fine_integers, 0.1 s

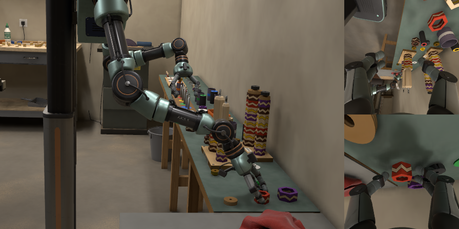R 545 -508 24, 54 -19 -82, 33 94 0, 55, tips 0 -36 145, 12 36 147, -12 36 146. L 416 203 195, 7 -57 -82, 99 12 0, 72, tips 0 45 145, 12 -44 147, -12 -44 147. Base. Camera 70 -1771 594, 14 96 -24, 99 -13 5
54508,-50754,2394,4238,24977,-1388,5480,0,-3620,14494,1151,3567,14650,-1152,3573,14638,41553,20264,19486,17384,19693,-5481,7248,0,4548,14527,1151,-4398,14663,-1152,-4422,14660,0,0,0

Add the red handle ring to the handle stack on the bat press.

54487,-50681,2426,4241,24984,-1387,5327,0,-3233,14495,1152,3184,14653,-1151,3191,14640,41586,20264,19467,17378,19690,-5489,7338,0,4594,14524,1152,-4458,14659,-1151,-4414,14661,-2,13,1
